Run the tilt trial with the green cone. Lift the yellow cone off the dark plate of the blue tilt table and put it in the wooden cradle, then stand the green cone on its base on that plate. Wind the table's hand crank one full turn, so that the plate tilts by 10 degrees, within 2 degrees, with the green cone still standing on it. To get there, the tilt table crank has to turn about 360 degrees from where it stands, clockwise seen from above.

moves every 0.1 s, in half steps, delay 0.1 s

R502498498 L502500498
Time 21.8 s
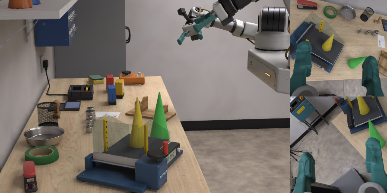C516 R543574718479536409409528532072e630576764 L537548613419556517514490599072e624517669

R499502492502502500500
R495506484506504498500
R490514469512508497500 L500498496
R483524455518514495500
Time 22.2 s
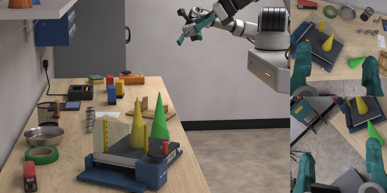C516 R542575716478539410410528534072e630576764 L538548613419556517514490599072e624517669

R476534438524520496500
R473540428528524494500
R471544424531526492500
R469546422533526492500
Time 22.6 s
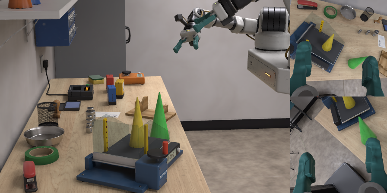C516 R537583704469555422417524551072e628570766 L537547613419556517514490599072e624517669

R469544424533526492500
R471544422532526494500
R471542422532526494500e393390482
R473542422532526494500e376408461
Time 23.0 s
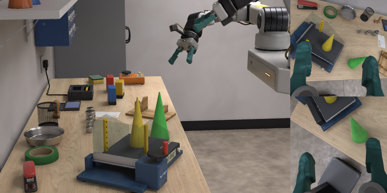C516 R530593688461572443429515569072e614551768 L537547613419556517513490599072e624517669

R472540420528524496500
R470538420520522501500
R470538420511518511500
R470538420501512518500e417548456
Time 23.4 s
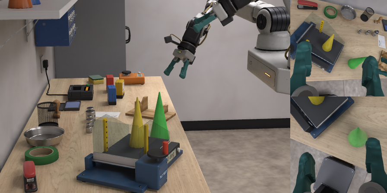C516 R524602672455581463441504581072e588538758 L537548613419556517513490599072e624517669

R470536416488506525500
R470536416480502533500
R470536416477500536500
R470536416475500536500
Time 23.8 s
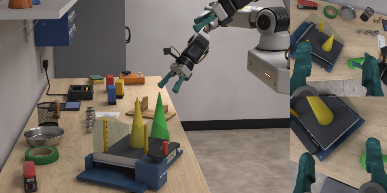C516 R517610656440568458443500582072e574552750 L537548613419556517513490599072e624518669

R468536418475500534500
R465540423475498536500
R465544433477498534500
R466544447480500531500
